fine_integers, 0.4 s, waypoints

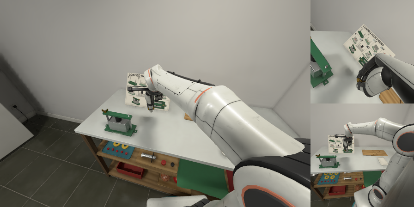R 572 154 196, 0 -1 -100, 100 4 0, 5, tips 21 51 176, 33 76 177, 9 79 177, -14 61 80, -31 59 72. Base. Camera 28 153 625, 81 -4 -59, -5 -100 0
57175,15394,19566,21789,22595,-118,495,2140,5126,17616,3328,7557,17734,890,7945,17720,-1425,6114,7957,-3100,5942,7234,0,0,0

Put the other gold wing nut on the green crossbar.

56036,25685,20492,19898,24413,-86,0,2239,6150,17300,3222,7106,17561,852,7346,17425,-1447,6158,7921,-3036,5921,7288,20,13,2
